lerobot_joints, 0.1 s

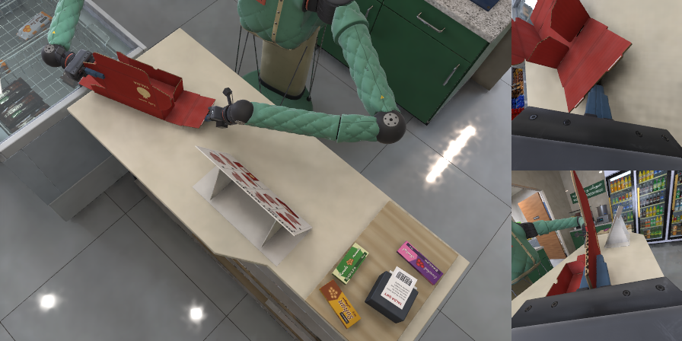R joints 76 67 -83 91 -2 73 -96, 763 -353 168, -11 99 3, 99 11 -1, 2. L joints 86 50 -96 122 -85 40 -80, 647 21 30, 6 -70 -71, -52 58 -62, 0. Torso joints 606. Base. Camera 1377 579 1499, -39 -18 -90, -51 86 5
{"right_j1.pos": 76.0, "right_j2.pos": 67.0, "right_j3.pos": -82.8, "right_j4.pos": 91.0, "right_j5.pos": -2.2, "right_j6.pos": 72.6, "right_j7.pos": -96.2, "right_grip.pos": 2, "left_j1.pos": 85.8, "left_j2.pos": 49.7, "left_j3.pos": -96.1, "left_j4.pos": 122.3, "left_j5.pos": -85.0, "left_j6.pos": 39.9, "left_j7.pos": -80.2, "left_grip.pos": 0, "t1.pos": 605.5, "forward.pos": 0.0, "left.pos": 0.0, "turn_left.pos": 0.0}

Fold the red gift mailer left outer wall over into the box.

{"right_j1.pos": 75.9, "right_j2.pos": 67.0, "right_j3.pos": -83.1, "right_j4.pos": 91.4, "right_j5.pos": -3.1, "right_j6.pos": 71.8, "right_j7.pos": -95.9, "right_grip.pos": 0, "left_j1.pos": 87.1, "left_j2.pos": 49.0, "left_j3.pos": -95.0, "left_j4.pos": 122.5, "left_j5.pos": -84.2, "left_j6.pos": 41.1, "left_j7.pos": -78.8, "left_grip.pos": 0, "t1.pos": 605.0, "forward.pos": 0.0, "left.pos": -0.1, "turn_left.pos": -0.1}
